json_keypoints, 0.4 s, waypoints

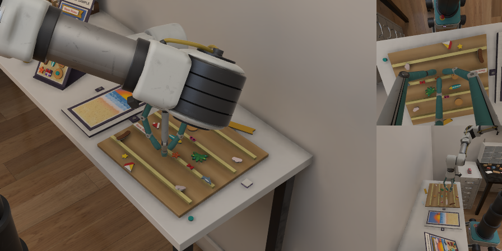R 433 -120 57, -3 3 -100, 57 82 0, 18, tips 0 -15 199, 14 8 199, -13 7 199. Base. Camera -70 -912 925, 45 62 -65, 81 -59 0
{"arm": {"points": [437.4, -123.2, 177.0, 422.3, -135.5, 57.1, 444.3, -103.9, 57.2], "thumb": [0.0, -15.1, 199.1], "index": [14.4, 7.9, 199.1], "middle": [-13.3, 7.5, 199.0]}, "base": [0.0, 0.0, 0.000]}

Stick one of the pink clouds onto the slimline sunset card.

{"arm": {"points": [466.2, -144.3, 176.7, 446.9, -154.1, 57.0, 479.2, -129.7, 56.6], "thumb": [0.0, -16.1, 199.4], "index": [14.9, 7.9, 199.8], "middle": [-14.8, 8.1, 199.7]}, "base": [0.0, -0.1, 0.000]}
